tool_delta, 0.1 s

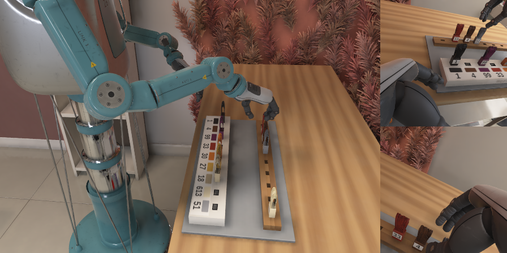R 185 484 820, 14 94 32, 98 -8 -17, 29, tips 15 25 125, 21 68 125, 4 69 125. L -44 522 1053, -24 60 -76, -96 -27 8, 96, tips 15 12 123, 21 -106 124, 4 -106 125. Base. Camera 620, -2 53 85, 100 3 0

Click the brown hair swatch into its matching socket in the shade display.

R494519510499500500499t500500500i500500500m500499500 L500500500 B500500500
